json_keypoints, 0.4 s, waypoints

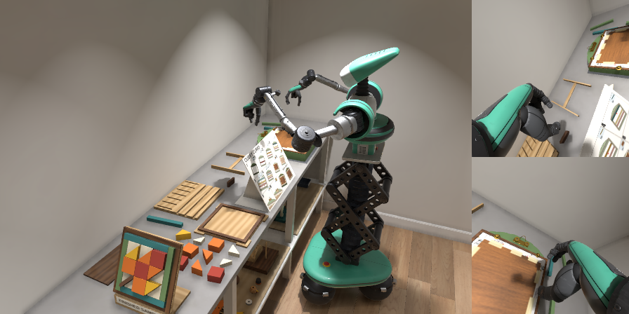R 486 -349 286, -1 1 -100, 98 -19 -1, 60, tips 15 9 124, 23 84 126, 6 84 125, -10 40 66, -21 39 59. L 532 237 350, 0 0 -100, -82 57 0, 20, tips 15 -22 124, 15 -71 125, 6 -43 74, -10 -41 66, -21 -39 60. Base. Camera -193 2071 1089, 37 -82 -43, -91 -41 0
{"right": {"points": [487.0, -349.8, 406.0, 446.9, -341.4, 286.3, 525.6, -356.5, 285.7], "thumb": [14.9, 9.2, 124.4], "index": [23.4, 84.2, 125.6], "middle": [6.3, 84.4, 125.5], "ring": [-9.7, 40.5, 65.9], "little": [-21.5, 38.9, 59.3]}, "left": {"points": [532.2, 237.3, 469.7, 515.8, 248.4, 349.7, 548.6, 225.8, 349.7], "thumb": [15.2, -22.5, 124.3], "index": [14.9, -71.2, 125.5], "middle": [6.4, -43.4, 74.0], "ring": [-9.9, -40.5, 65.7], "little": [-21.0, -38.7, 60.0]}, "base": [0.0, 0.0, 0.000]}

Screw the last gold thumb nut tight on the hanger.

{"done": true}
